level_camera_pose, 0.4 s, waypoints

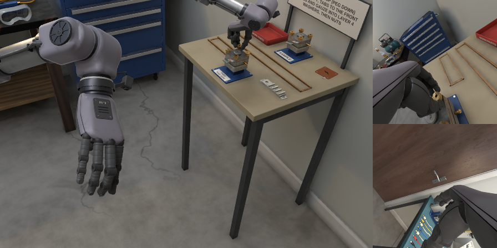R -158 505 438, -36 87 -35, 56 -10 -82, 96, tips 15 -12 123, 26 105 124, 5 106 125, -16 106 122, -40 102 103. L 233 691 1264, 0 100 0, 60 0 -80, 15, tips 15 -31 124, 22 -61 126, 5 -61 126, -11 -40 66, -27 -37 59. Base. Camera 797, 2 66 75, 100 -3 0
R461626360464587465556490418096t500500500i500500500m500500500r500500500l500500500 L558673566500600500560500420015t500500500i500500500m500500500r500500500l500500500 B500500500

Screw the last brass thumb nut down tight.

R460626360 L558673566500600500471500404000t503472489i499516494m500513494r500499498l500500498
